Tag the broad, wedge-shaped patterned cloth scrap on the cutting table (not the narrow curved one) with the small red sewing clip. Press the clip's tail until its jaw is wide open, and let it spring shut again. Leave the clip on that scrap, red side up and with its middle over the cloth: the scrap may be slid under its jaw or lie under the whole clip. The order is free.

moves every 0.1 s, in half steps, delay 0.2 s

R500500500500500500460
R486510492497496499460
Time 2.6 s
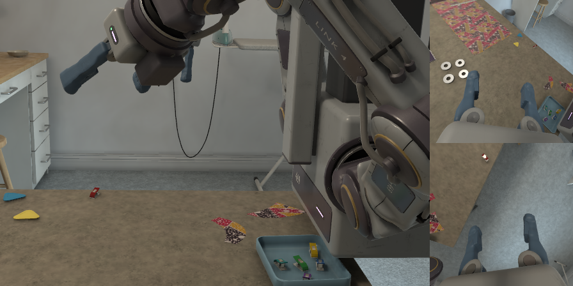C515 R478542552475597498426482565072e534496514 L472523400443562553573508568072e546524363

R468524482495488498460
R444544470492480496460e470502524
R425558459490476497464e455506529
R416568452488474496500e441514530
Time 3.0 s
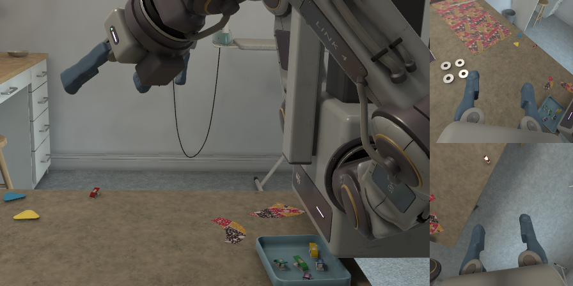C515 R475545550476597495424484563056e532496514 L472523400443562553573508568072e546524363

R412574447486472497500
R414578446486472497500
R416582446487472499500
R420588446487472499500
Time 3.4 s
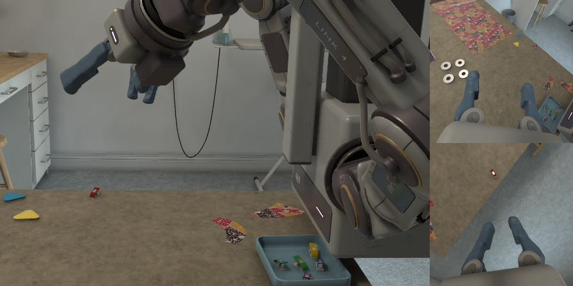C515 R461556542480597485415490551024e523498519 L472523400443562553573508568072e546524363

R425592447487472499500
R436592449486472497500
R451588454488472496500
R466576461489474498500
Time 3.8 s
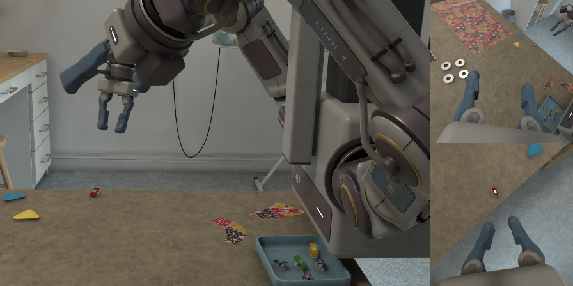C515 R448571533486596475407496537024e510504524 L472523400443562553573508568072e546524363

R481562471489476498500
R489542483491482499500
hold
hold
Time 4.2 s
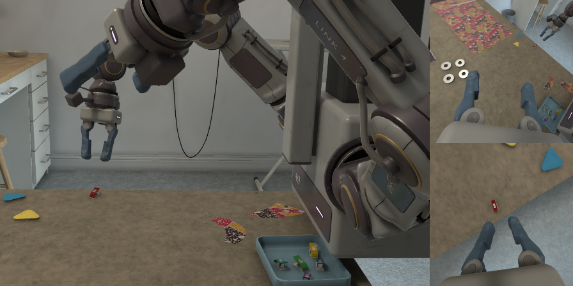C515 R442583527492594467403500523024e500512528 L472523400443563553573508568072e546524363

hold
hold
R494510489
R488520479
R486532473
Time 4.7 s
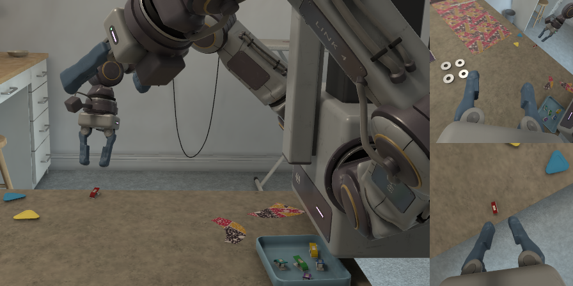C515 R442585527493594466402500520024e498514529 L472523400443562553573508568072e546524363

R487538475
R491536482e484522485
R494530489e486518486
R499522496
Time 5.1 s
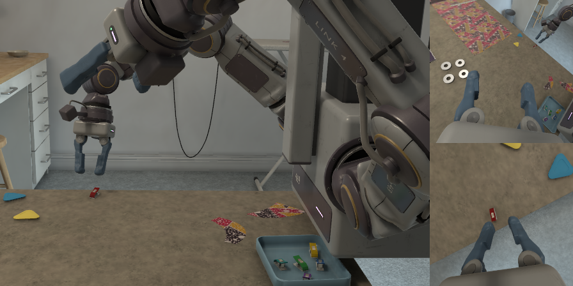C515 R440589523493594466402500520024e496517528 L472523400443562553573508568072e546524363

R499518498
R501516502
R501514502
R501512502
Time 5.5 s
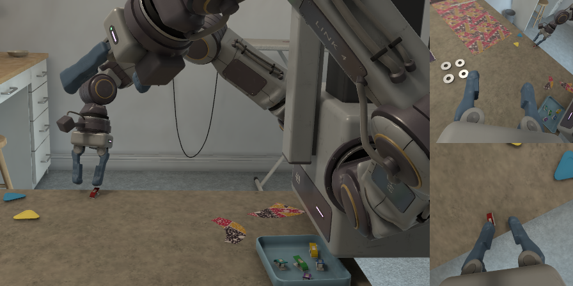C515 R439594522493594466402500520024e494519526 L472523400443562553573508568072e546523363

R501512502
R501512502
R501512502
hold
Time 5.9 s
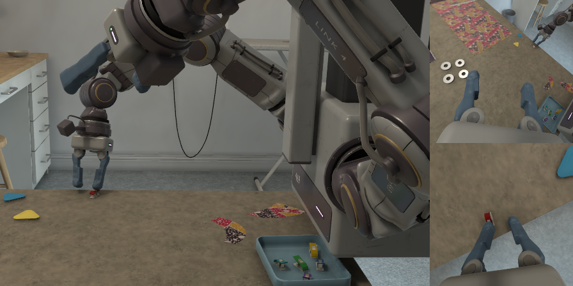C515 R439596522493594466402500520024e494520526 L472523401443562553573508568072e546524363

hold
R500502500
R501496497
R501490497
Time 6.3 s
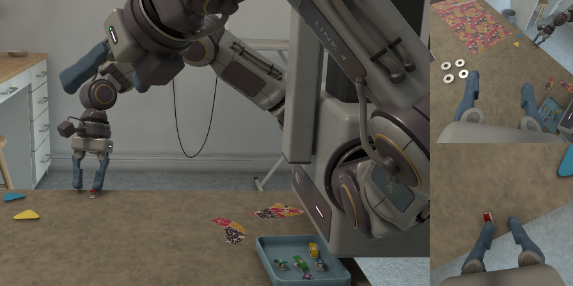C515 R439596522493594465402500520024e494520526 L472523400443562553573508568072e546524363

R500486496
R504486492
R507486491
R516492486
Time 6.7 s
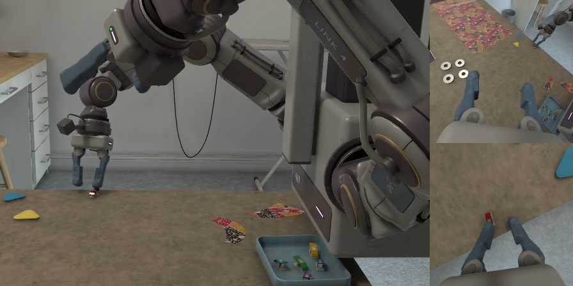C515 R439594522493594466402500520024e494520526 L472523401443562553573508568072e546524363

R522496483
R522508483
R517514487
R510520492500498500500
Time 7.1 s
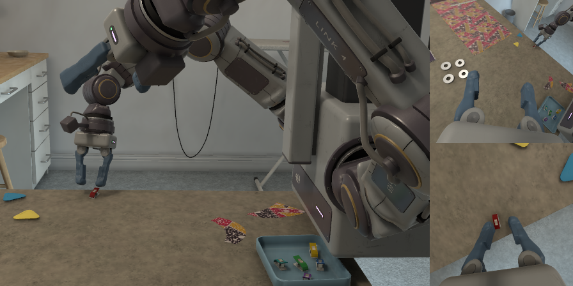C515 R442593520493594466402500520024e496518523 L472523400443562553573508568072e546524363

R505520496
R502516499
hold
hold
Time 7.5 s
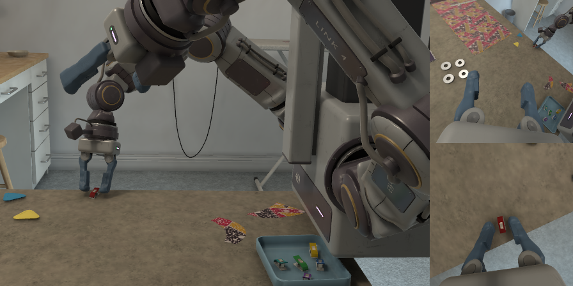C515 R444596518493594466402500519024e496518521 L472523400443562553573508568072e546523363

hold
R500500500500500500484
hold
hold
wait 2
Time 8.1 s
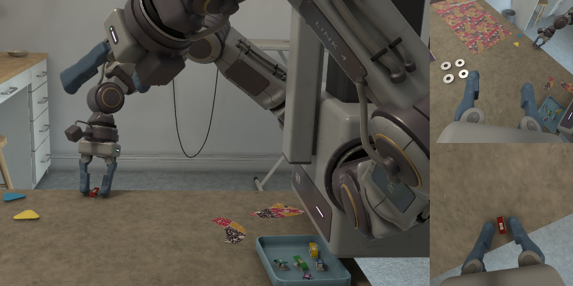C515 R444597518493594466402500519024e496518521 L472523400443562553573508568072e546524363

hold
R500498500500500500497
R500488500
R502476499
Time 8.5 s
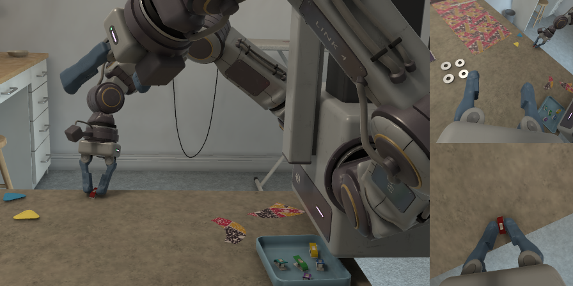C515 R444597518493594466402500519010e496518521 L472523400443562553573508568072e546524363

R513454500
R525442497
R523452498
R514474497
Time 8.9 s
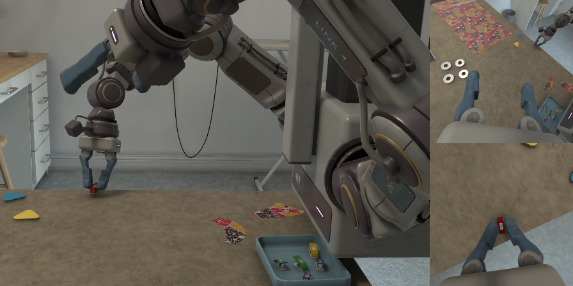C515 R444594518493594466402500519009e497516521 L472523400443562553573508568072e546524363

hold
hold
hold
hold
